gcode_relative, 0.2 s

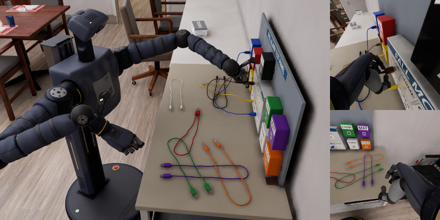R 441 -249 224, 3 50 -86, 100 -7 0, 14, tips 17 26 107, 18 67 108, 6 43 75, -10 40 67, -21 39 59. L 669 480 140, 45 21 -87, 36 -93 -4, 9, tips 17 -30 107, 18 -64 108, 6 -43 74, -10 -40 66, -21 -39 60. Base. Camera 950 -910 941, -40 72 -57, 88 47 -4

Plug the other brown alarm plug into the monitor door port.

T1 G91 G1 X0.0 Y0.0 Z0.0 A0.0 B0.0 C0.0 S14.5
T2 G91 G1 X-8.7 Y-3.7 Z0.1 A0.0 B0.0 C0.0 S8.4
